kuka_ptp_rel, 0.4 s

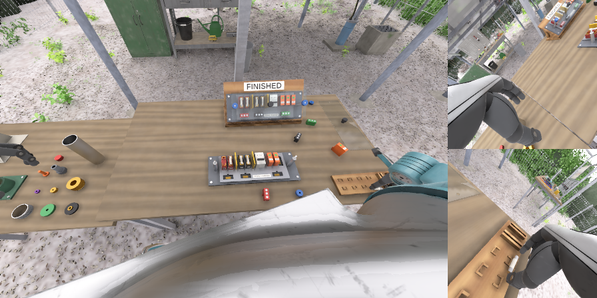R joints 104 125 -137 111 29 -70 120, 106 -645 39, 0 1 -100, -27 -96 -1, 29, tips 15 16 125, 15 77 126, 6 43 74. L joints 62 99 -59 119 100 -50 -11, 388 400 263, 1 0 -100, -87 50 -1, 66, tips 15 -6 124, 21 -88 125, 4 -87 125. Torso joints 385. Base. Head -18 57. Camera 110 -22 588, 52 -17 -84, -31 -95 0

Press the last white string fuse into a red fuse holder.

R: PTP_REL {A1 1.15, A2 -1.02, A3 -2.76, A4 -1.41, A5 -1.15, A6 1.07, A7 1.33}
R: GRIP(27.2)
R: SET_thumb({thumb_x 0.1, thumb_y 0.4, thumb_z 0.0})
R: SET_index({index_x 0.0, index_y -0.9, index_z -0.1})
L: GRIP(66.4)
